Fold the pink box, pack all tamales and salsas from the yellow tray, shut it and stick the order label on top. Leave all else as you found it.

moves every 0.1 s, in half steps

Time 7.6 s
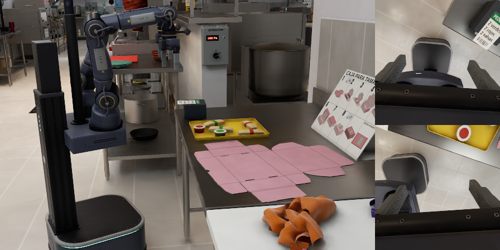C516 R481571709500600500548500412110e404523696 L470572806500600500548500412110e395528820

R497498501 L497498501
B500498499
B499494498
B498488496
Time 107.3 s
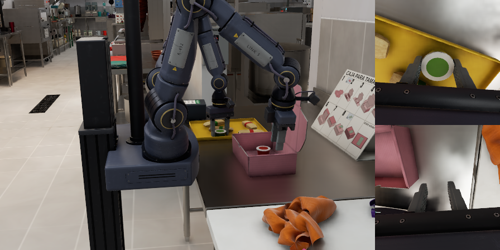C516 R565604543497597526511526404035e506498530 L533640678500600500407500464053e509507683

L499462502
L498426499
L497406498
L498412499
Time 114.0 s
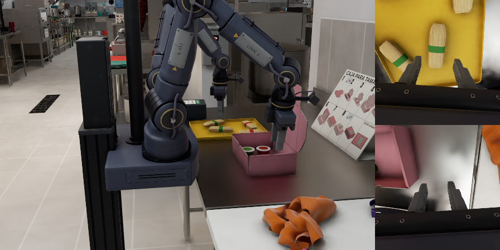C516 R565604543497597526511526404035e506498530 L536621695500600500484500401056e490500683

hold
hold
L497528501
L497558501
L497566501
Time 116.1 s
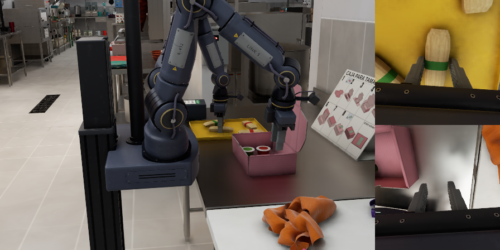C516 R565604543497597526511526404035e506498530 L536640695500600500484500401044e508508687

L498498499500500500497
hold
L497500501500500500497
hold
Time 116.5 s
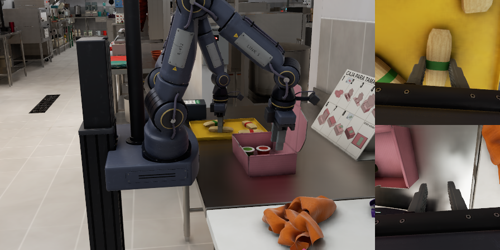C516 R565604543497597526511526404035e506498530 L535640695500600500484500401038e508508687

L498500499500500500497
L500498500
L500498500500500500497
hold
L498492499
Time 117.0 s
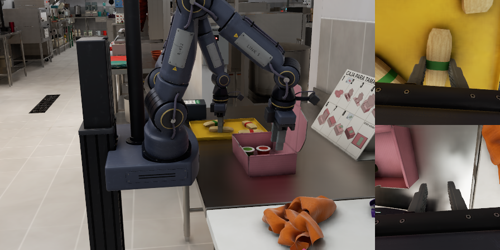C516 R565604543497597526511526404035e506498530 L536640695500600500484500401037e508508687

L498460499
L497424501
L497408501
L497414501
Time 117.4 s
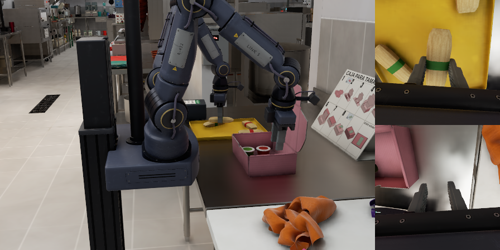C516 R565604543497597526511526404035e506498530 L535626695500600500484500401037e495501684

L498448499
hold
hold
hold
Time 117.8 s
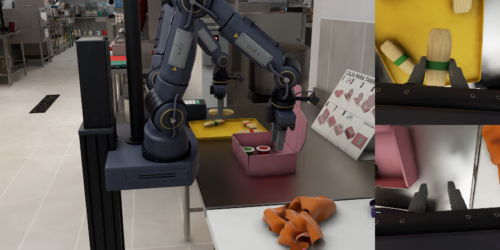C516 R565604543497597526511526404035e506498530 L536620695500600500484500401037e489499682

L516494451498496499500
L535492401496492499500
L542492379496492499500
L542492382496492499500
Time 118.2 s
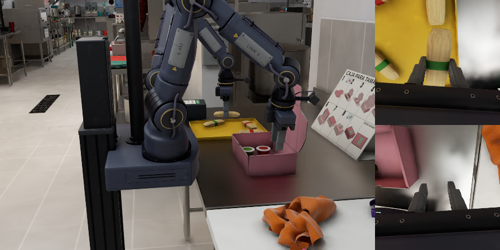C516 R565604543497597526511526404035e506498530 L542619678500600498488498401037e493499679

L541490383494492501500
L542490382494490501500
L541492383494490498500
L540492382494492498500
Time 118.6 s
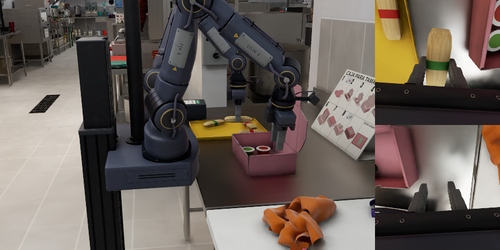C516 R565604543497597526511526404035e506498530 L551617653500600495495495400037e502499670

L539492384496492499500e543506442
L541492383496492499500e542508437
L539494380494492498500
L531496381494492498500
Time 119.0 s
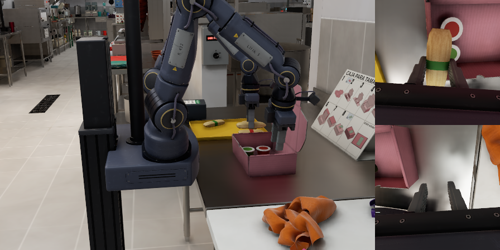C516 R565605543497597526511526404035e506498530 L560616626500600492501492400037e511501657

L527498383494492498500
L525500382493492500500
L526500378494490501500
L523504386496492499500
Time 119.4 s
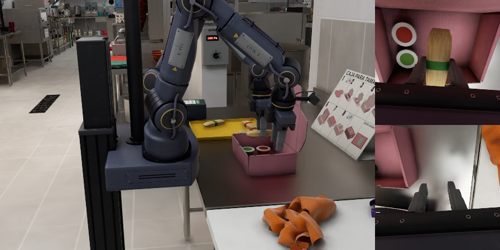C516 R565604543497597526511526404035e506498530 L565616600501599488508488401037e518506642

L517532406497494498500
L513564434497496498500
L507582464
L504582483
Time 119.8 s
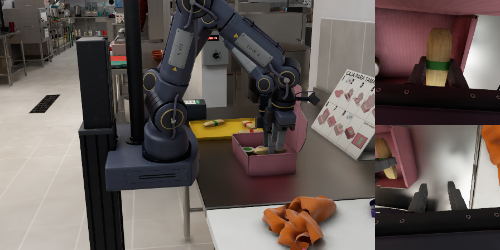C516 R565605542497597526511526404035e506498530 L568628584501599487511487402037e525515628

L502566494498500499500
L498542499
L497522501
hold
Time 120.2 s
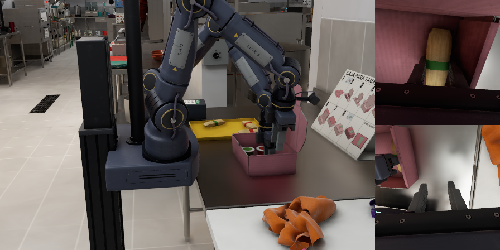C516 R565605542497597526511526404035e506498530 L569639583502599486511486402037e530521625

hold
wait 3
L498498503
hold
L498498503
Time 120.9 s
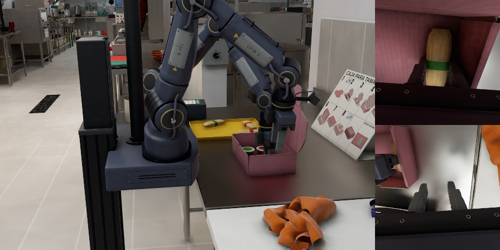C516 R565605542497597526511526404035e506498530 L569639583502599486511486402037e530521625

hold
hold
L499498502500500500507
hold
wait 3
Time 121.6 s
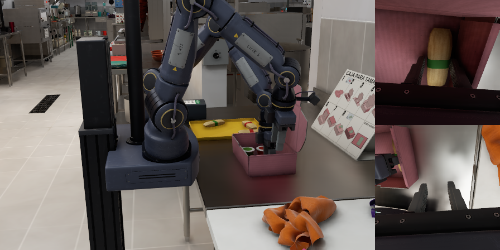C516 R565605542497597526511526404035e506498530 L569639583502599486511486402044e530521625

hold
L498492503
L497458508
L497422512
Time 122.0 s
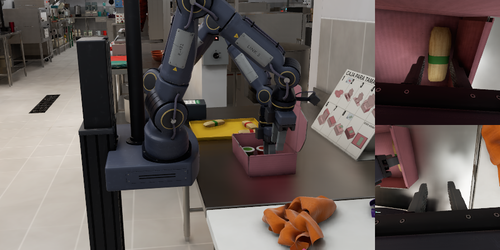C516 R565605542497597526511526404035e506498530 L569635584502599486511486402044e529518626

L496404514
L495406523500500500504
L485442562502494501500
L478476605503490502503
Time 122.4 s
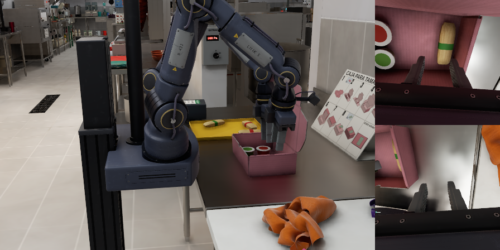C516 R565605542497597526511526404035e506498530 L567617594502599487514487402044e520508636

L473494624503488502500
L471494627503488502504
L469494623504488501500
L469496623504488501500
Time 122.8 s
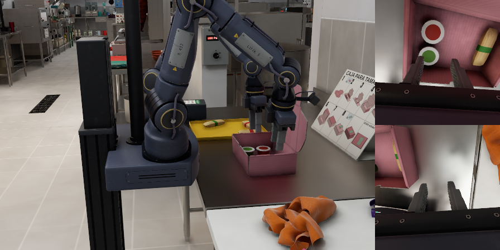C516 R565604543497597526511526404035e506498530 L561616621502599490523489403047e512502651

L467500622503488502500
L461502623503488502503
L460504622504488501500
L458504621506488502504
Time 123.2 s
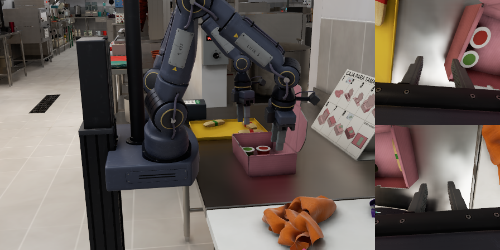C516 R565604543497597526511526404035e506498530 L553617648502600492532492406051e504499665

L458506621505488503500
L458506621503488502500
L458506621504488501500
L458506621506488502503
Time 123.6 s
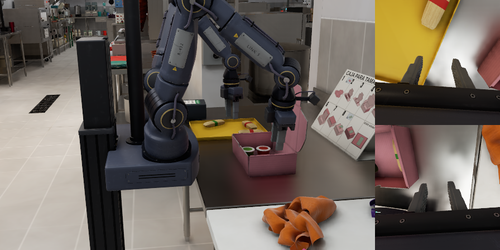C516 R565604543497597526511526404035e506498530 L544618674502600495540495409054e495498675

L458506618506488502500
L458506621504488501500
L457506623503488502500
L457506623505486503500
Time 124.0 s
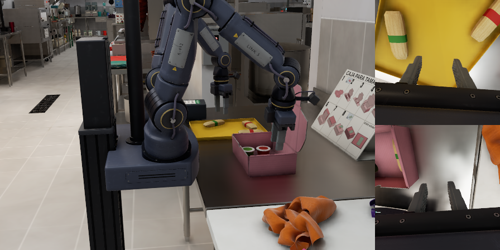C516 R565604543497597526511526404035e506498530 L535620701501600497549497413054e491499681

L458506621506486502500
L463506610504490501505
L475504570503494499500
L490500522
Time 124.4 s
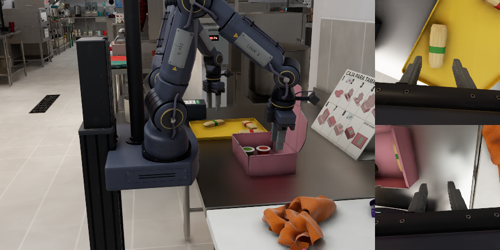C516 R565604543497597526511526404035e506498530 L529621720501600499554499416054e492502686

hold
L499498497502500501500
L501498498502500501497
hold
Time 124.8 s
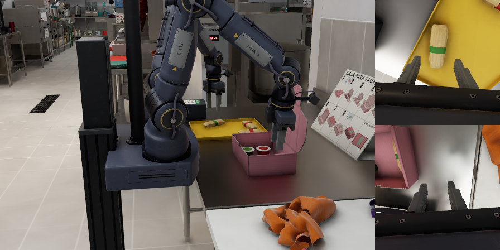C516 R565604543497597526511526404035e506498530 L530621720500600500554500416059e492502686

hold
L498500499500500500507
hold
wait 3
L499498497
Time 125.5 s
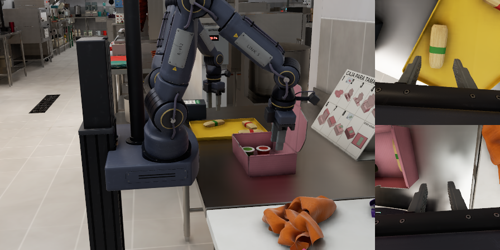C516 R565604543497597526511526404035e506498530 L530621720500600500554500416056e493502686

hold
hold
hold
L498530499
L498560499
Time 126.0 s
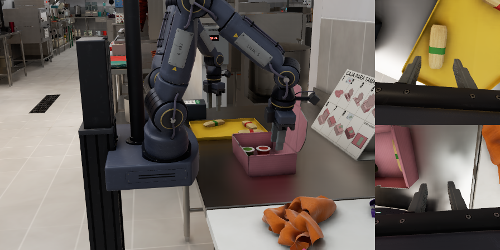C516 R565604543497597526511526404035e506498530 L530623719500600500554500416056e495503687

L498566499
L498558499
L497548498
L498540499
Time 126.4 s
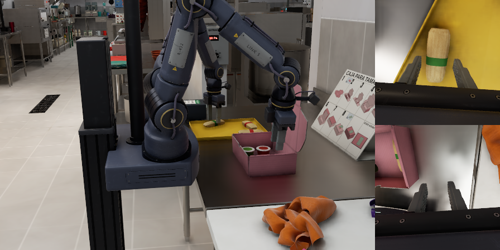C516 R565604543497597526511526404035e506498530 L530637719500600500554500416056e504509692

L498522499
hold
hold
L498498499500500500497
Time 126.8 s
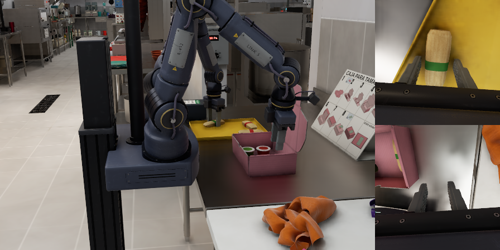C516 R565604543497597526511526404035e506498530 L530640719500600500554500416056e506511694

hold
hold
L500498500500500500497
hold
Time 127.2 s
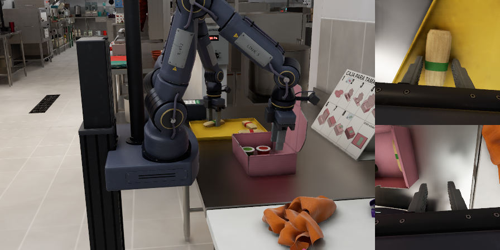C516 R565604543497597526511526404035e506498530 L530640719500600500554500416050e506511694

L498498499500500500497
hold
L498498499500500500497
hold
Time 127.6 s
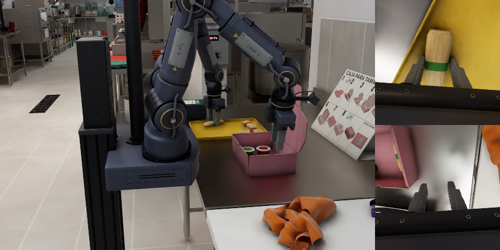C516 R565604543497597526511526404035e506498530 L530640719500600500554500416044e506511693

L498500499501500498497
hold
L497498501498500499497
hold
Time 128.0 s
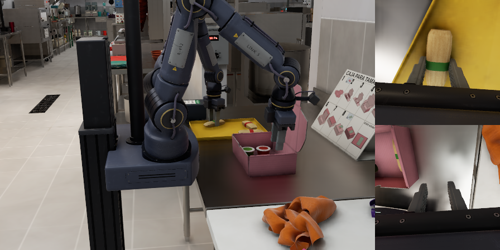C516 R565604543497597526511526404035e506498530 L530640719500600500554500416038e506511694

L500498500500500500497
hold
L498500499500500500497
L498494499
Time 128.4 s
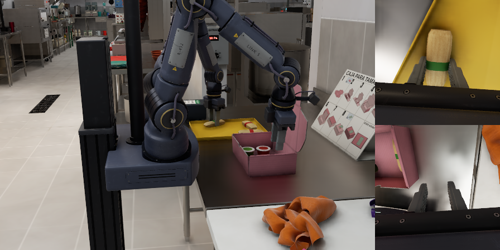C516 R565604543497597526511526404035e506498530 L530640719500600500554500416037e506511694

L498460499
L498424499
L497408498
L498412499
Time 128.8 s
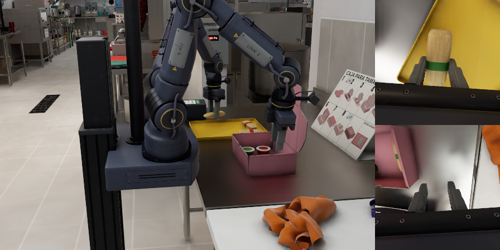C516 R565604543497597526511526404035e506498530 L530626719500600500554500416037e496504688

L497446501
hold
hold
L500500500
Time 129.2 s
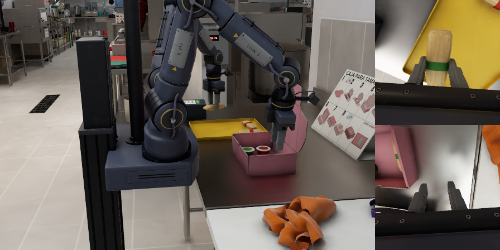C516 R565604543497597526511526404035e506498530 L530620719500600500554500416037e491501686

L503498492500502500500
L517496449500506500500
L531494403500510500500
L536492380500512500500
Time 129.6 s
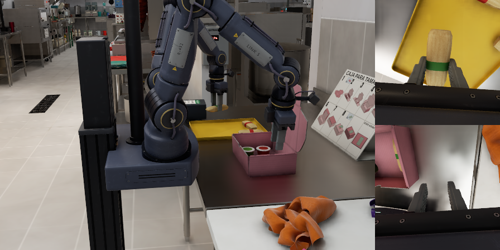C516 R565604543497597526511526404035e506498530 L533619708500600500551500414037e491500683

L536492380500512500500
L538494381500512500500
L538494381500514500500e524494463
L539494380498514499500e530494458
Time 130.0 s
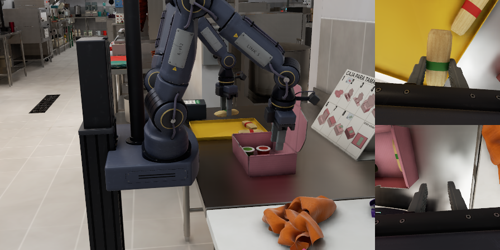C516 R565604543497597526511526404035e506498530 L542618682500600500542501409037e494498676

L538492381498512499500e533498457
L538492381498512499500e536500457
L537494383500512500500e538504453
L539494380500514500500e541506446
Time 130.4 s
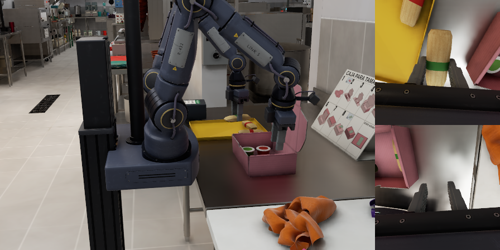C516 R565604543497597526511526404035e506498530 L550617656500600501533501406037e501498666

L538494381498514499500
L539494380498512499500
L537494383498512499500
L535496379498514499500
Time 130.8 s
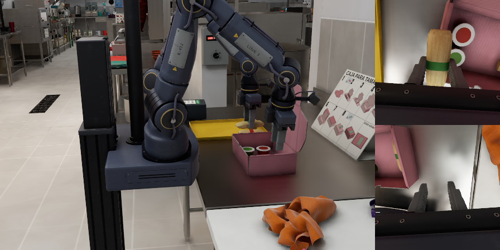C516 R565604543497597526511526404035e506498530 L559616629500600501524500403037e510500652

L531498381498512499500
L529500380498512499500
L526506385500512500500
L519534410500510500500
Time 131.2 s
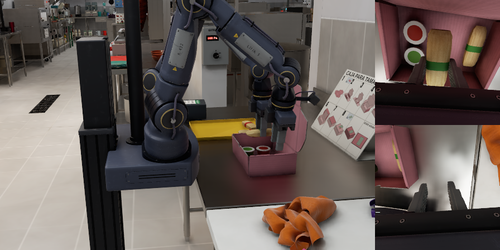C516 R565604542497597526511526404035e506498530 L565617603500600501515501401037e517506637

L513564437498508499500
L507582471
L502584494
L498568503
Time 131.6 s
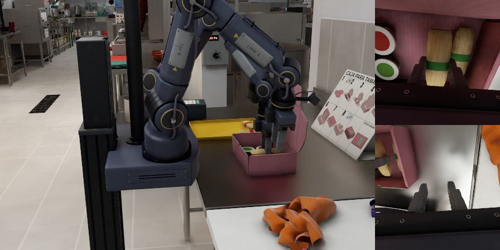C516 R565605542497597526511526404035e506498530 L567633594500600500511500401037e526516626

L498546503
L499522504
L498510503
hold
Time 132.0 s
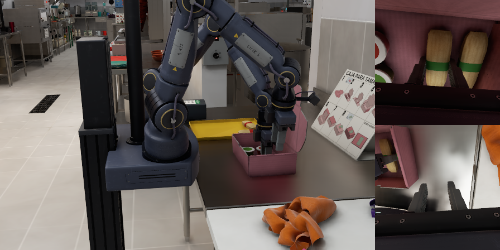C516 R565605542497597526511526404035e506498530 L567640595500600500511500401037e529519625

hold
hold
hold
L498498503
hold
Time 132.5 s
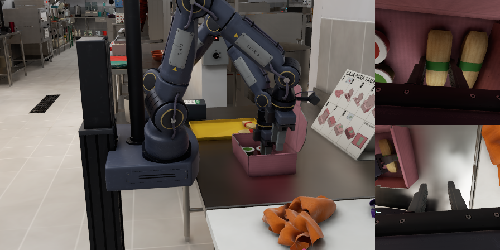C516 R565605542497597526511526404035e506498530 L567640595500600500511500401037e529519625

hold
hold
L499498502500500500507
hold
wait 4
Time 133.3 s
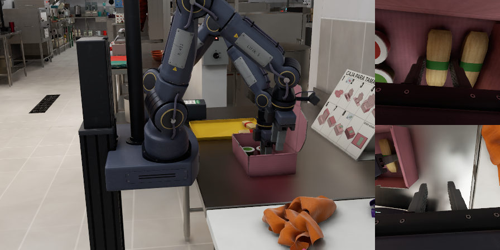C516 R565605542497597526511526404035e506498530 L567639595500600500511500401044e529519625

L499476502
L499436502
L497406501
L496400502
